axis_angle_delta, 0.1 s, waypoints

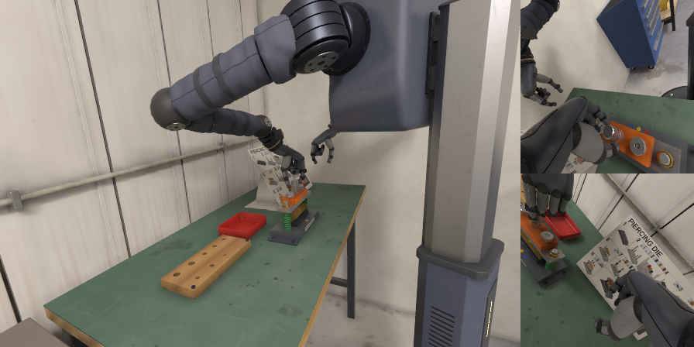R 431 -251 1014, -1 -4 -100, 76 65 -3, 25, tips 15 19 124, 15 75 125, 7 44 74, -10 41 66, -21 39 60. L 353 4 991, 0 1 -100, 31 95 1, 19, tips 15 -23 125, 16 -71 126, 6 -43 74, -10 -41 66, -21 -39 59. Base. Camera -240 598 1206, 78 -59 -21, -62 -78 -8

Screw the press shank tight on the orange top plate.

right position: 0.0 0.1 0.0; gripper: 2.5; thumb: 0.0 0.0 0.1; index: 0.0 0.0 0.0; middle: 0.0 0.0 0.0; ring: 0.0 -0.1 -0.1; little: 0.0 -0.1 -0.1
left position: 0.0 -0.1 0.1; rotation: -0.05 -0.02 1.00 13.5; gripper: 2.0; thumb: 0.0 0.0 0.0; index: 0.0 0.0 0.0; middle: 0.0 0.0 0.0; ring: 0.0 0.0 -0.1; little: 0.0 0.0 0.0
base: 0.0 0.0 0.0
